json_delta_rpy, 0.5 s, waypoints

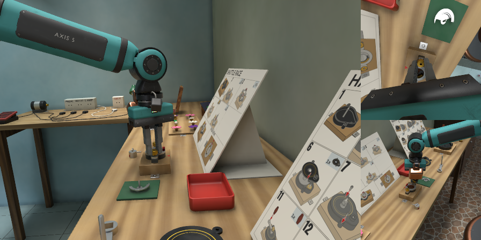R 545 365 67, 0 0 -100, -74 -68 0, 18. Camera 776 -276 284, -23 95 -20, 97 22 -5

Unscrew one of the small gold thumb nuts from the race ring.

{"arm": {"position": {"x": -0.3, "y": 0.4, "z": 2.2}, "rotation": {"roll": -0.4, "pitch": 0.1, "yaw": 53.0}, "grip": 0.00}}
